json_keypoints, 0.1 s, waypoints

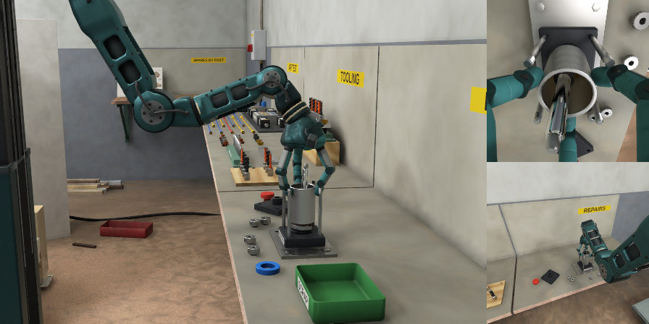R 543 -121 130, 0 0 -100, -82 57 0, 51, tips 0 -36 152, 30 17 152, -28 16 151. Base. Camera 192 -1298 433, 18 96 -20, 98 -18 -1
{"arm": {"points": [542.9, -120.6, 249.8, 571.9, -141.1, 129.8, 513.3, -100.5, 129.9], "thumb": [0.0, -35.6, 151.8], "index": [29.9, 17.2, 152.0], "middle": [-27.5, 15.9, 151.4]}, "base": [0.0, 0.0, 0.000]}

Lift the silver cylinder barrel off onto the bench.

{"arm": {"points": [543.2, -120.7, 284.8, 566.3, -137.1, 164.8, 519.8, -105.1, 164.7], "thumb": [0.0, -16.9, 145.3], "index": [5.4, 3.1, 140.6], "middle": [-5.0, 2.5, 140.5]}, "base": [-0.1, 0.0, 0.001]}
